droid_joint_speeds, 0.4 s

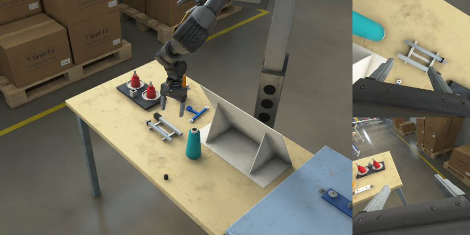R joints 6 61 -51 111 4 -5 -141, 462 -277 251, 69 58 -42, 67 -73 10, 110. L joints 40 71 -93 107 -50 -39 13, 268 509 131, 0 21 -98, 96 -27 -6, 85. Torso joints 940. Camera -158 1782 1211, 23 -73 -64, -95 -31 1

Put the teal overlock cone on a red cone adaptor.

[0.00, 0.00, 0.00, 0.00, 0.00, 0.00, 0.00, 0.00, 0.02, 0.19, -0.11, -0.04, -0.39, 0.12, 1.47, 0.22, 0.000]
